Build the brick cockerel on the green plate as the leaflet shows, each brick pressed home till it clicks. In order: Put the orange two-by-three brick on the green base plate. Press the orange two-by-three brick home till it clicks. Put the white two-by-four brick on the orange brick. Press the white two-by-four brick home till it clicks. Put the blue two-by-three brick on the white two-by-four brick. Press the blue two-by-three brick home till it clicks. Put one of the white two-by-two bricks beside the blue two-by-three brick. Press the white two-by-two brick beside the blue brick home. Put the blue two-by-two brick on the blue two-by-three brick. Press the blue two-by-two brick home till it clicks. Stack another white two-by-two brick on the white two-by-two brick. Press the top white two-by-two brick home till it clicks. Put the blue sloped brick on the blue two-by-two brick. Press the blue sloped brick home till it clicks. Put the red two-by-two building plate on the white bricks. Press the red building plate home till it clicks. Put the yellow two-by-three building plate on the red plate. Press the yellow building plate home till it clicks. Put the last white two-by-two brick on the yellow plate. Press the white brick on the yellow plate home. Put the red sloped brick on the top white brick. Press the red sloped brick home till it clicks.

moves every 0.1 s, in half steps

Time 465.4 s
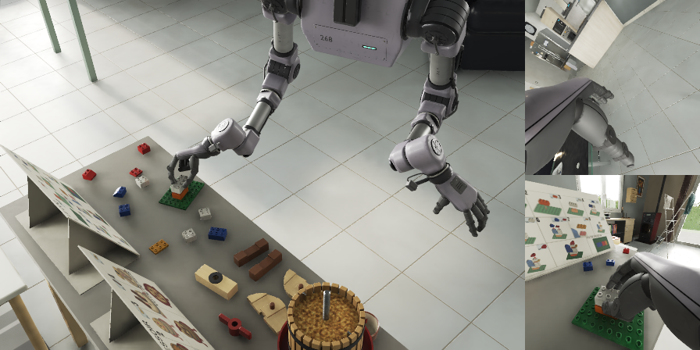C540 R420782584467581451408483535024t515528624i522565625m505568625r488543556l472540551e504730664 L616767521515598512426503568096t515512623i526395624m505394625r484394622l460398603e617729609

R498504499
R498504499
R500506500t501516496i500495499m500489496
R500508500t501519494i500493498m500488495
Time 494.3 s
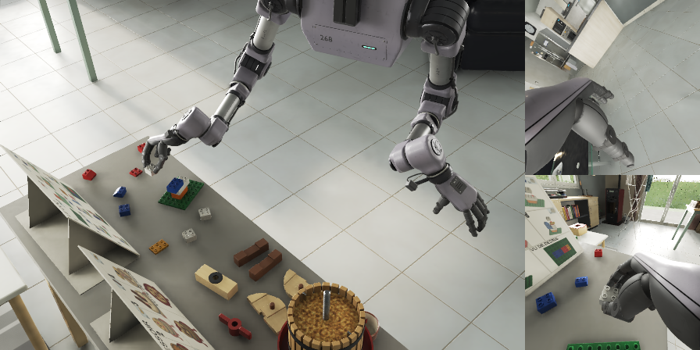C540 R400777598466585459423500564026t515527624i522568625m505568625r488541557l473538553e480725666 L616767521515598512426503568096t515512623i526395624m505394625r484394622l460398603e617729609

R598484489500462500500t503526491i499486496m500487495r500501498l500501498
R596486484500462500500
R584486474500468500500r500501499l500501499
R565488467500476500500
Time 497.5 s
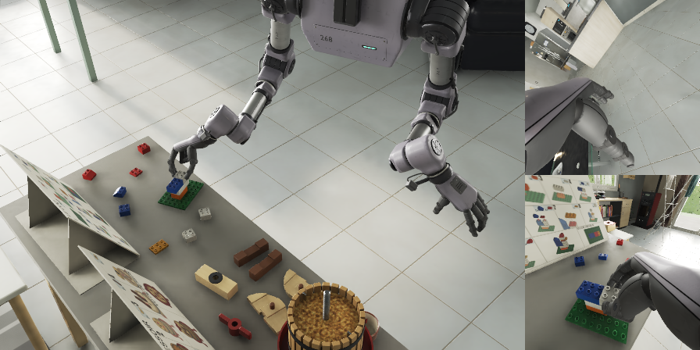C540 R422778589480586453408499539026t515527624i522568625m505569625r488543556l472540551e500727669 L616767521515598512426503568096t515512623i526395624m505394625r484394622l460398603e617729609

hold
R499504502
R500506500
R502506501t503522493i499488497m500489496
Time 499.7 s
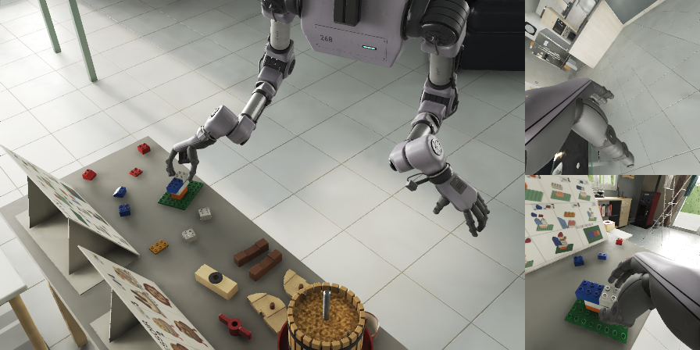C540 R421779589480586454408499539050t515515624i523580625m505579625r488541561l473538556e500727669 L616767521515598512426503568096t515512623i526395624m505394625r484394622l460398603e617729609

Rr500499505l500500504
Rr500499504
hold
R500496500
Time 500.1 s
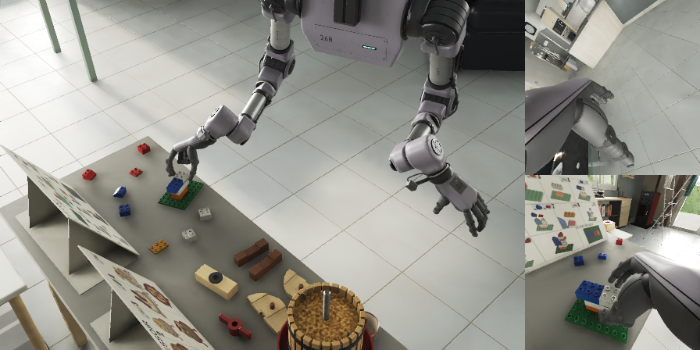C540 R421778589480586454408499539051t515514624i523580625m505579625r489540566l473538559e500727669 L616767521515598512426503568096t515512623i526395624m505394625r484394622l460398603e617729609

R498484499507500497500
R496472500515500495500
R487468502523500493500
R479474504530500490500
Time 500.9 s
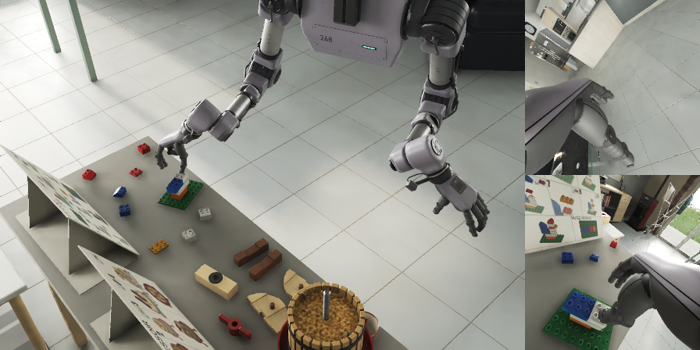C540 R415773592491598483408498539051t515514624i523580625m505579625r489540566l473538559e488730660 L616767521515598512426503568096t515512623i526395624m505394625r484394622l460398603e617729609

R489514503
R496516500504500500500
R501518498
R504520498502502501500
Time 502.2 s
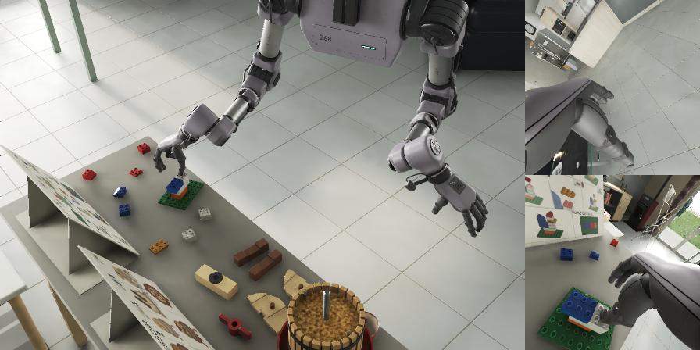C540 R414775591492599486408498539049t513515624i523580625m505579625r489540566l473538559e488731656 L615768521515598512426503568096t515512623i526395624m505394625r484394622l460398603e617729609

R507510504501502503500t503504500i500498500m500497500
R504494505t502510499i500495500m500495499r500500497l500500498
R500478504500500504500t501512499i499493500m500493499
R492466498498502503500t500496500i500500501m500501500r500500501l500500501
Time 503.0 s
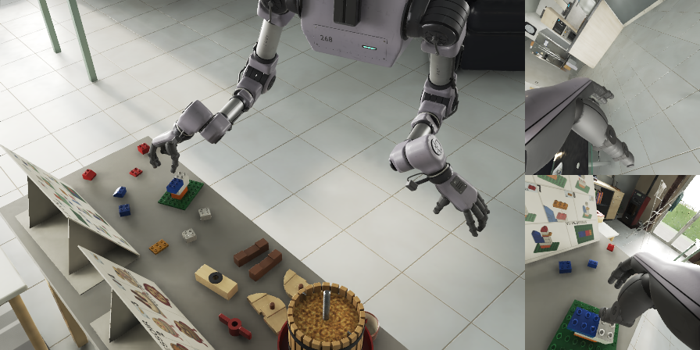C540 R409769588488598483413498549047t515516624i523578625m505578625r489540566l473538560e483732651 L616767521515598512426503568096t515512623i526395624m505394625r484394622l460398603e617729609

R461504465489534507500
R463506468488536509500
R465506469488536509500
R467506470489536510500
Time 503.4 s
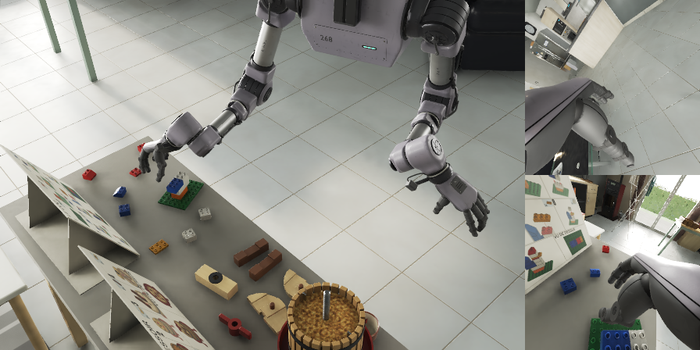C540 R400770580477595478428499570047t515516624i523578625m505578625r489540566l473538560e480733637 L616767521515598512426503568096t515512623i526395624m505394625r484394622l460398603e617729609

R467506470491536511500
R468510469490536513500
R468512469490536513500
R468516469490536513500
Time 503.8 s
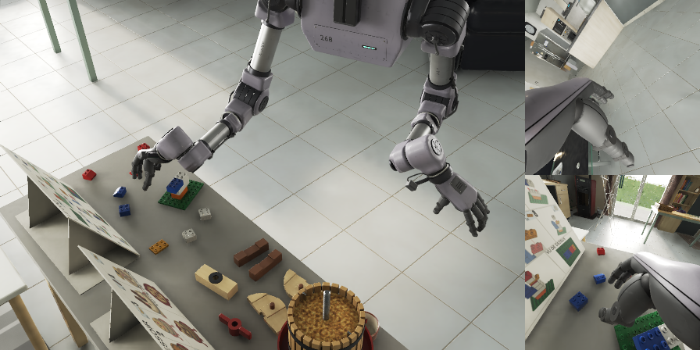C540 R393772574464591479449499586047t515516624i523578625m505578625r489540566l473538560e477732623 L616767521515598512426503568096t515512623i526395624m505394625r484394622l460398603e617729609

R468520469493534512500
R471526471494530513500
R477530477495526511500
R487528487498520508500
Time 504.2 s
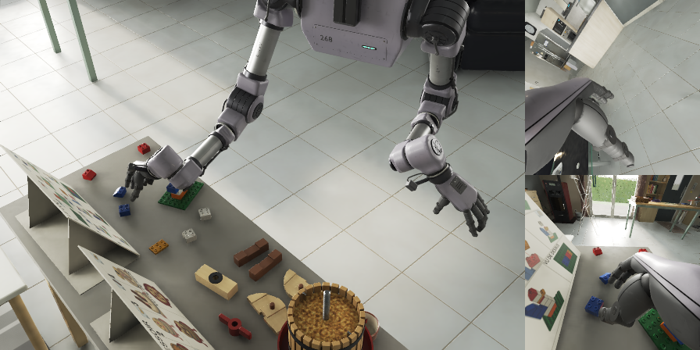C540 R386777568452586485470500595047t515516624i523578625m505578625r489540566l473538560e474729609 L616767521515598512426503568096t515512623i526395624m505394625r484394622l460398603e617729609

R494524494498512503500
R499516497499506502500
R500508500
hold
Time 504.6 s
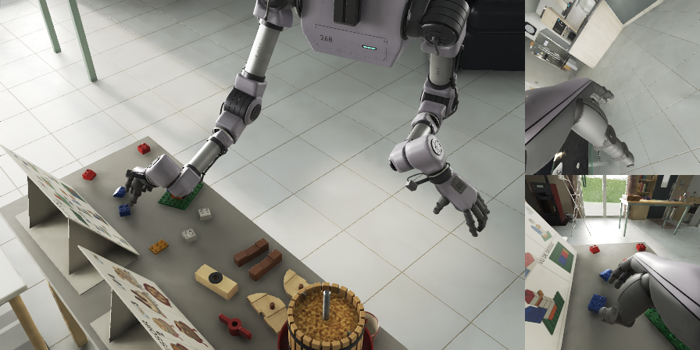C540 R385780568449585487476500597047t515516624i523578625m505578625r489540566l473538560e473727605 L616767521515598512426503568096t515512623i526395624m505394625r484394622l460398603e617729609

hold
hold
hold
R489514495
R477526491499498502500
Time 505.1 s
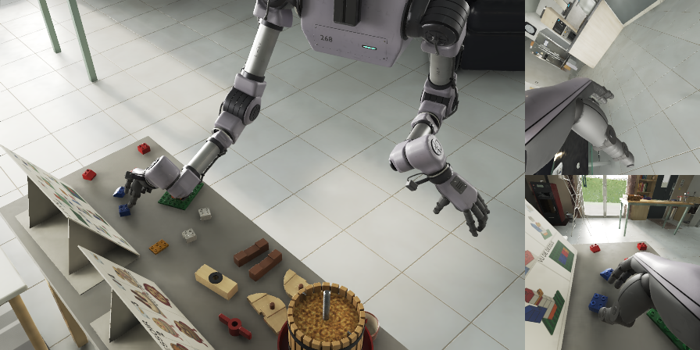C540 R384783567449585487475500597047t515516624i523578625m505578625r489540566l473538560e472727604 L616767521515598512426503568096t515512623i526395624m505394625r484394622l460398603e617729609

R470534489
R473538491
R483534494
R493524496500498500500
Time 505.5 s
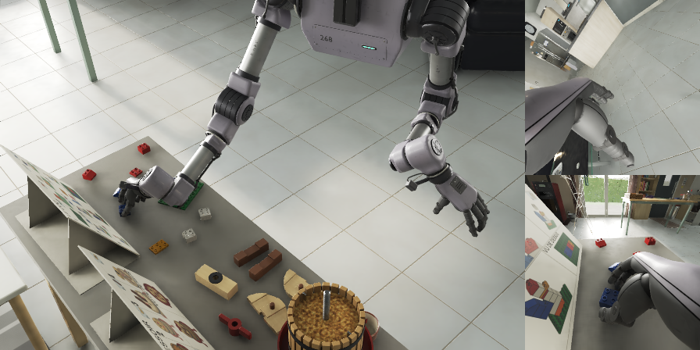C540 R379789565449585486475500597047t515516624i523578625m505578625r489540566l473538560e468722597 L616767521515598512426503568096t515512623i526395624m505394625r484394622l460398603e617729609

R500514500
hold
hold
Rt500502500i500499500m500498500
Rt500505500i500495500m500495500
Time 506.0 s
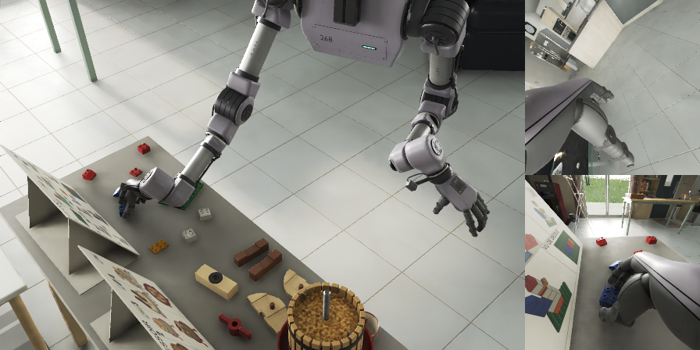C540 R379790565449585486474500597047t515516624i523578625m505578625r489540566l473538560e467721596 L616767521515598512426503568096t515512623i526395624m505394625r484394622l460398603e617729609

Rt500508500i499492500m500491500
Rt500510500i499490500m500489500
R501502498t500502500i500499500m500499500
Rt501514497i500494499m500494498r500500498l500500498
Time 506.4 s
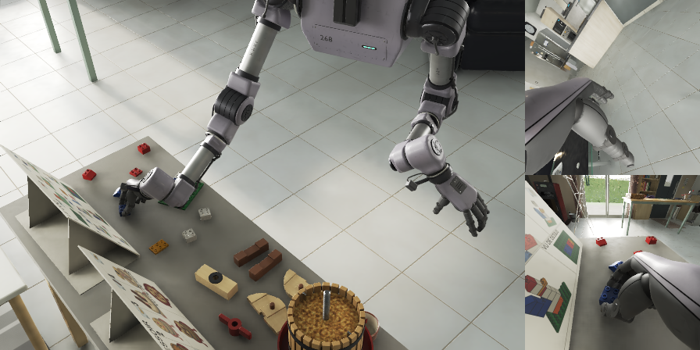C540 R379790565449585486474500597030t515524624i523570625m505569625r489540566l473538560e467721596 L616767521515598512426503568096t515512623i526395624m505394625r484394622l460398603e617729609

Rt502527491i499487496m500488495r500500497
Rt503535486i498481495m500482493r500500497l500500497
R500498500t503530488i499483495m500484493r500500497
R500484500500498500500t503523492i499486496m500486495r500500497l500500498
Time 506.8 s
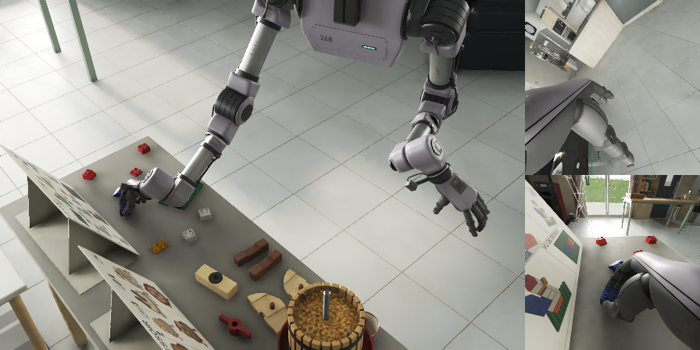C540 R379790565449585486474500597026t515528623i522569625m505569624r489540562l473538557e467721596 L616767521515598512426503568096t515512623i526395624m505394625r484394622l460398603e617729609

R503466502500494500500r500500497l500500498
R515452507500484500500t503522493i499487497m500487496r500500497l500500498
R528448512500474500500t503524492r500501497l500500498
R541452518500466500500t503526491i499486496m500486495l500501498
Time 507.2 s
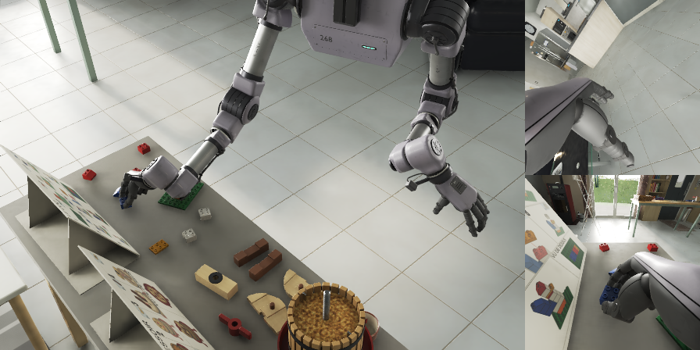C540 R382782566451585481464500593026t515527624i522568625m505568625r488541558l473538554e472728607 L616767521515598512426503568096t515512623i526395624m505394625r484394622l460398603e617729609

R546460521499464502500t503528489i499485495m500485494r500501498l500501498
R546472521501464503500t503528490r500501498l500501498
R547478519502462501500t503527490r500501499
R547482519500460500500i499486496m500486495r500501499l500501499
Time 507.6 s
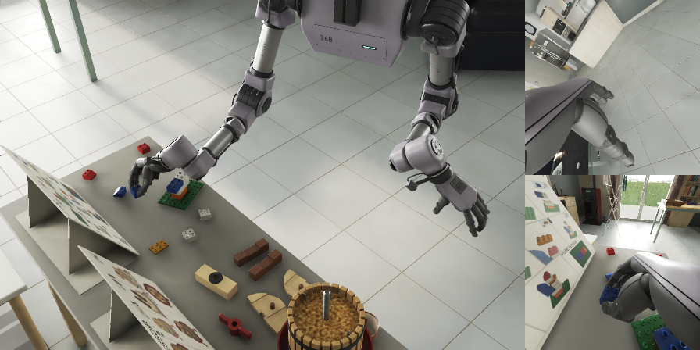C540 R392775570457585469440500580026t515527624i522568625m505568625r488542556l472539552e481734626 L616767521515598512426503568096t515512623i526395624m505394625r484394622l460398603e617729609

R547484519500462500500
R549486520500462500500t503523493i499488497m500488496l500501499
R550486518500464500500t503526491i499486496m500487495
R553486520500462500500t503525491
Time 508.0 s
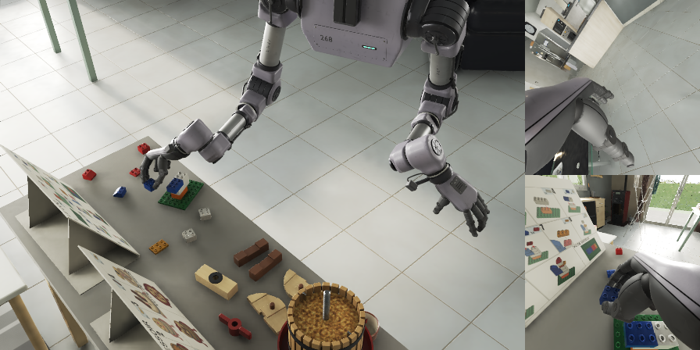C540 R403771573468585458421500561026t515527624i522568625m505568625r488543555l472540551e488734643 L616767521515598512426503568096t515512623i526395624m505394625r484394622l460398603e617729609

R555488521500464500500t503522493i499488497m500488496
R553492520498468499500t503523492m500488495
R549496516498474499500t503524492i499487496m500487495
R535506512500484500500t502517495i499490497m500491496
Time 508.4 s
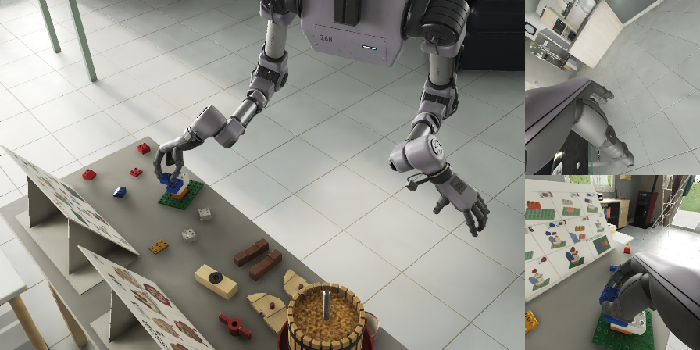C540 R415769577478585452409500541026t515527624i522568625m505568625r488543555l472540551e494732658 L616767521515598512426503568096t515512623i526395624m505394625r484394622l460398603e617729609

R517514506500494500500m500491497
R506514501i499491498
R502508501t502519495i499490498
Rt502520494m500490496
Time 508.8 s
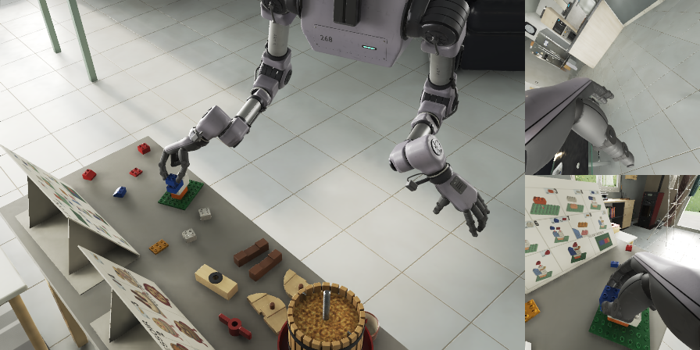C540 R417772578480585451408500538026t516527624i522568625m505568625r488543555l472540551e497731659 L616767521515598512426503568096t515512623i526395624m505394625r484394622l460398603e617729609

R500502500i499489497
hold
Rm500490497
hold
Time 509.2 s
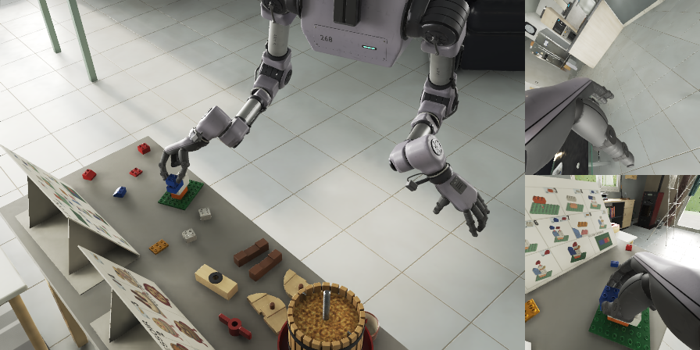C540 R417772578480585451408500538026t516527624i522568625m505568625r488543555l472540551e497731659 L616767521515598512426503568096t515512623i526395624m505394625r484394622l460398603e617729609

hold
R501500498499498502500
R499502497498496503500
R500504500500496504500
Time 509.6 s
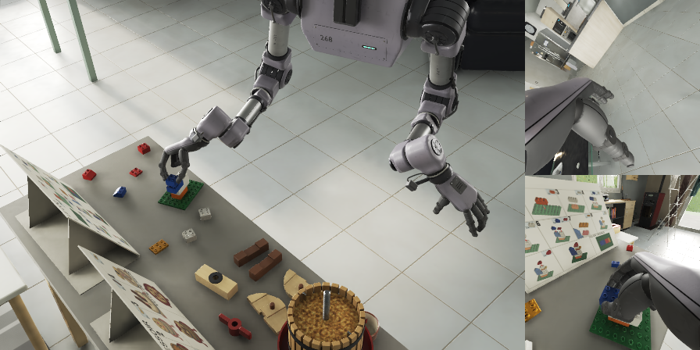C540 R417772578480584450407499537026t516527624i522568625m505568625r488543555l472540551e497731660 L616767521515598512426503568096t515512623i526395624m505394625r484394622l460398603e617729609

R500504500
hold
hold
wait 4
Rt501519494i499490497
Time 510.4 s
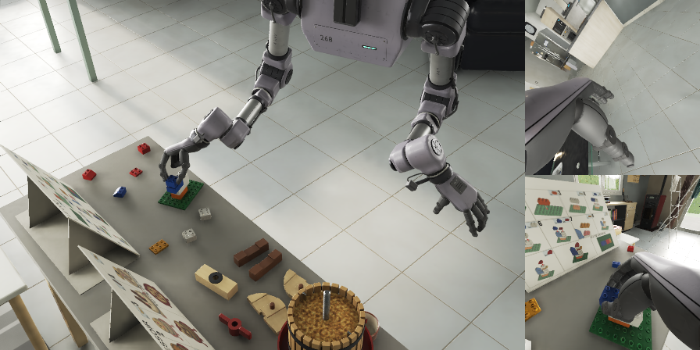C540 R417773578479584450407498536026t516527624i522568625m505568625r488543555l472540551e497731660 L616767521515598512426503568096t515512623i526395624m505394625r484394622l460398603e617729609

hold
hold
R500502500501498498500
R499502502
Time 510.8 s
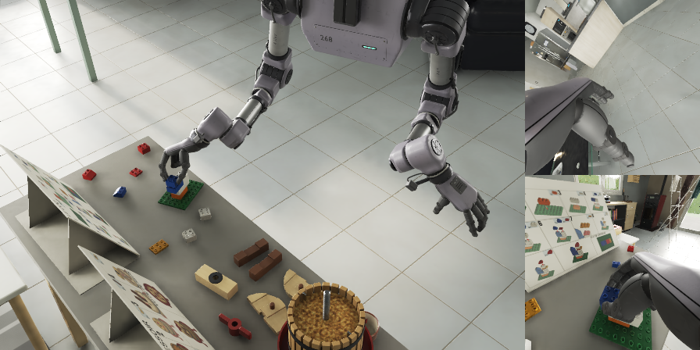C540 R417773578479584450407498536026t515527624i522568625m505568625r488543555l472540551e497731660 L616767521515598512426503568096t515512623i526395624m505394625r484394622l460398603e617729609

R497502501501500498500
R497502501t503520494m500490496
hold
R499504502
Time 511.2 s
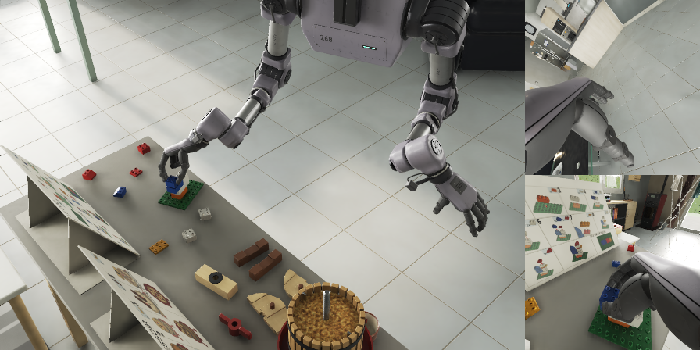C540 R417773578480585451407499536026t515527624i522568625m505568625r488543555l472540551e497731660 L616767521515598512426503568096t515512623i526395624m505394625r484394622l460398603e617729609

R499504502
R499504502
hold
R502506501t502523493i499489497m500490496
Rt502526491i499487496m500488495
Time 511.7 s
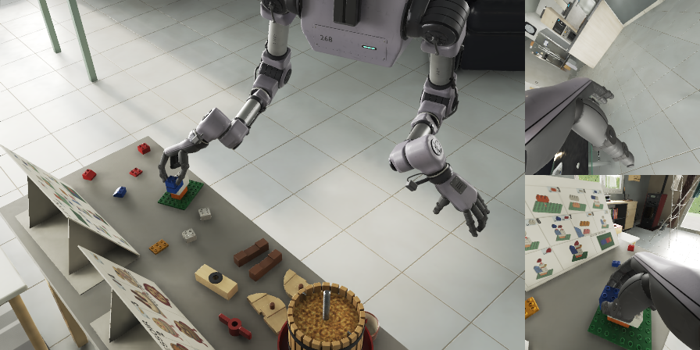C540 R417774578480585450407499536026t516527624i522568625m505567624r488543555l472540551e496731660 L616767521515598512426503568096t515512623i526395624m505394625r484394622l460398603e617729609

Rt502529489i499486496m500486495
Rt502530488i499485495
hold
Rt502530489
Rt502529489
Rt502528490i499485496
R500502500t502527490i499486496m500487495
R500500500t501520494i499490498m500490497
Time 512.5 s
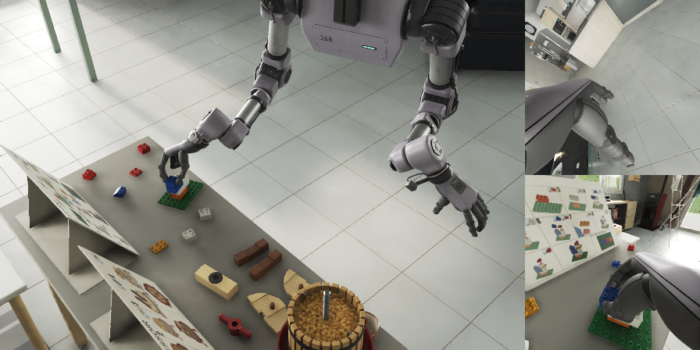C540 R417774578480585451407499536026t516527624i522568625m505568625r488543555l472540551e497731660 L616767521515598512426503568096t515512623i526395624m505394625r484394622l460398603e617729609

Rt500507498i500496499m500497499
Rt500499500i500500499m500500499
Ri500501500m500501500
R500500500
Rt500500499i500501500m500501500
Rt500498500i500503500m500503500
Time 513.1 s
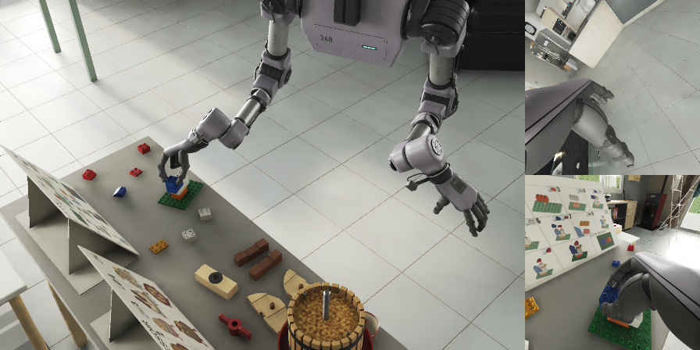C540 R417774578480585451407499536031t516524624i523570625m505570625r488543555l472540551e496731660 L616767521515598512426503568096t515512623i526395624m505394625r484394622l460398603e617729609

Rt500492500i501506500m500507500r500499503l500499502
Rt500489500i501510500m500509500r500498506l501498505
Rt499492500r500498508l501497506
Ri500503500l500499505
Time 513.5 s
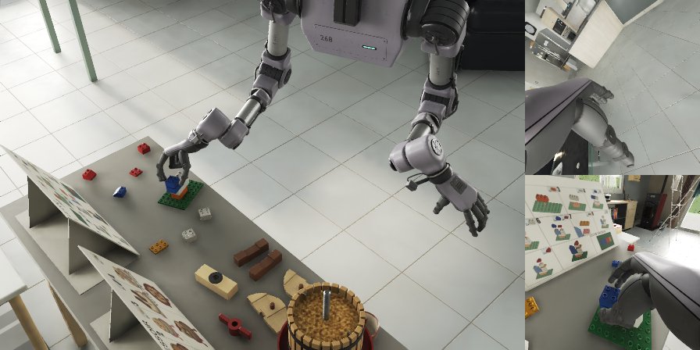C540 R417774578480585451407499536050t515515624i524580625m505579625r489540563l473537556e496731660 L616767521515598512426503568096t515512623i526395624m505394625r484394622l460398603e617729609

Rr500500504l500500504
hold
Rr500500502
R500498500
R498488499508500498500
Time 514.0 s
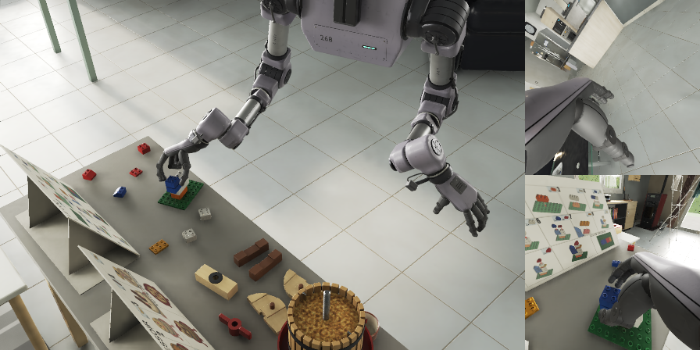C540 R417774578480585451407499536051t515514624i523580625m505579625r489540566l473538559e496731660 L616767521515598512426503568096t515512623i526395624m505394625r484394622l460398603e617729609

R499478497518500494500
R496474495527500491500
R491476495533502487500
R486480496536502487500
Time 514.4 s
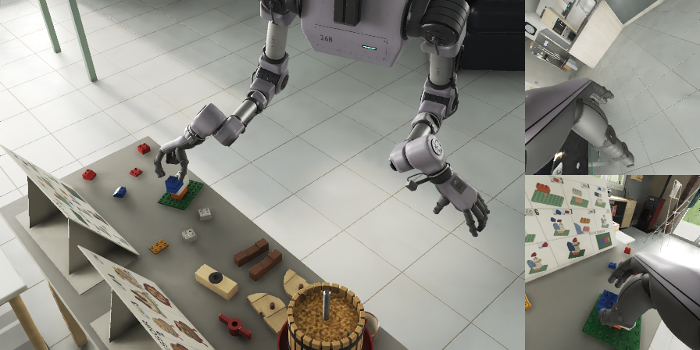C540 R416769578485593467407498536051t515514624i523580625m505579625r489540566l473538559e493733652 L616767521515598512426503568096t515512623i526395624m505394625r484394622l460398603e617729609

R483486497536502487500
R481494500539502486500
R481496500539504486500
R478500501536504487500
